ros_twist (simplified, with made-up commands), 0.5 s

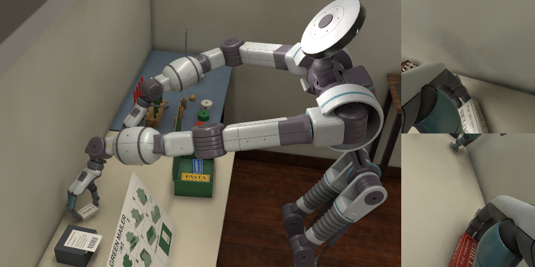R 857 -269 829, 13 -8 -99, 67 74 3, 65, tips 21 15 153, 30 100 154, 6 100 154. L 1005 182 831, -13 17 -98, -70 -72 -3, 71, tips 21 -11 153, 30 -102 155, 6 -103 155. Base. Camera 655 1572 2243, -5 -80 -60, -100 4 3

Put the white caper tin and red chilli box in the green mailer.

right_twist: {linear: {x: -0.033, y: -0.008, z: 0.080}, angular: {x: 0.00, y: 0.00, z: 0.00}}
right_gripper: {position: 0.050}
right_thumb: {thumb_x: 0.000, thumb_y: 0.000, thumb_z: 0.000}
right_index: {index_x: 0.000, index_y: 0.000, index_z: 0.000}
right_middle: {middle_x: 0.000, middle_y: 0.000, middle_z: 0.000}
left_twist: {linear: {x: -0.019, y: -0.004, z: 0.161}, angular: {x: 0.00, y: 0.00, z: 0.00}}
left_gripper: {position: 0.056}
left_thumb: {thumb_x: 0.000, thumb_y: 0.000, thumb_z: 0.000}
left_index: {index_x: 0.000, index_y: 0.000, index_z: 0.000}
left_middle: {middle_x: 0.000, middle_y: 0.000, middle_z: 0.000}
cmd_vel: {linear: {x: 0.000, y: 0.000}, angular: {z: 0.000}}
